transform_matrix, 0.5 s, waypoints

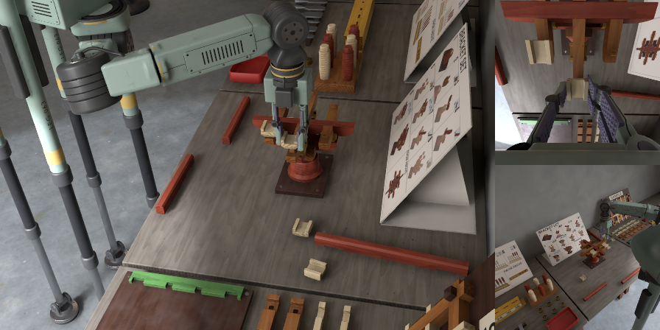R 706 -7 192, 0 0 -100, 95 30 0, 33. Base. Camera 1242 -910 939, -46 64 -61, 84 53 -8
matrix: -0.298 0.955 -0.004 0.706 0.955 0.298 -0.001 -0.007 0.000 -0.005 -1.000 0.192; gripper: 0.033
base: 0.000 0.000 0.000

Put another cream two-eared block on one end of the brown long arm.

matrix: -0.296 0.955 -0.001 0.706 0.955 0.296 0.004 -0.006 0.004 0.000 -1.000 0.187; gripper: 0.001
